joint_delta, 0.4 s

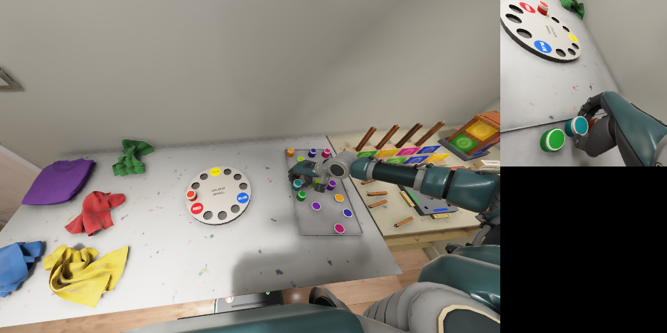R joints 78 71 -110 105 82 -25 -12, 482 -256 48, 2 -4 -100, 71 70 -2, 29, tips 14 25 124, 24 69 125, 6 68 125, -10 43 56, -22 42 51. Torso joints 740. Base. Camera 127 -13 654, 61 -6 -79, -11 -99 0

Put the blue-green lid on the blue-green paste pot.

R495499500494515508485505t500497500i500503500m500502500r500500500l500500500 B500500500
